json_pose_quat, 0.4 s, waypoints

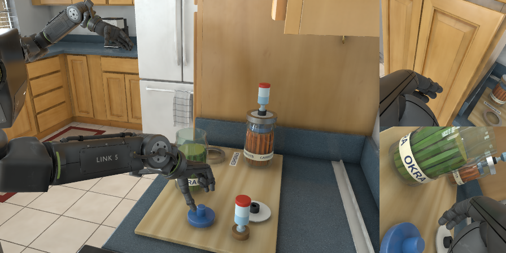R 538 -378 80, 34 -25 -91, 74 66 10, 64, tips 13 0 105, 20 75 106, 5 79 105, -8 34 56, -18 33 51. L 435 248 360, 19 -78 -60, -94 -33 13, 81, tips 13 10 103, 18 -89 104, 3 -89 105, -11 -90 102, -24 -88 86. Base. Camera 322 -952 509, 29 88 -38, 95 -31 0
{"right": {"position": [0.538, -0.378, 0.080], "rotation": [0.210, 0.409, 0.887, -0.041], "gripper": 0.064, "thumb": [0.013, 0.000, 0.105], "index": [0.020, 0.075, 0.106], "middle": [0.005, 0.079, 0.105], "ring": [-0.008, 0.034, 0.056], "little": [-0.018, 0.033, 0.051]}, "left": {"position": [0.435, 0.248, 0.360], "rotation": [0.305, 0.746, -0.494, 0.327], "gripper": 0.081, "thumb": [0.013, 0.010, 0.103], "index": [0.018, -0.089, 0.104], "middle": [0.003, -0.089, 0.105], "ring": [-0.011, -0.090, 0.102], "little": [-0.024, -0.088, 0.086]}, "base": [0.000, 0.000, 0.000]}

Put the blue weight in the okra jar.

{"right": {"position": [0.537, -0.376, 0.054], "gripper": 0.038, "thumb": [0.013, 0.014, 0.104], "index": [0.020, 0.065, 0.106], "middle": [0.005, 0.066, 0.105], "little": [-0.018, 0.032, 0.050]}, "left": {"rotation": [0.305, 0.745, -0.495, 0.327]}}
